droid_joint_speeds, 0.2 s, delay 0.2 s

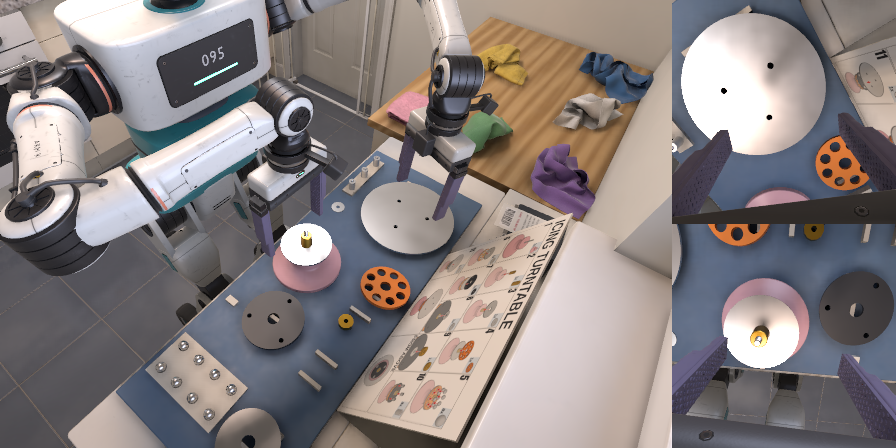R joints 95 26 -83 106 -83 98 -99, 403 -71 169, 0 0 -100, 0 -100 0, 116. L joints 118 29 -123 84 -61 74 -67, 525 175 153, 0 -5 -100, 94 -34 2, 112. Torso joints 333. Base. Camera 735 -376 746, -38 49 -78, 76 65 4

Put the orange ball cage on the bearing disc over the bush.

[-0.05, 0.68, 0.09, 0.22, 0.02, 0.12, -0.49, 0.60, -0.35, -0.48, 0.15, -0.50, 0.02, -0.13, 0.05, 0.12, 0.000, 0.000, 0.000, 0.00]
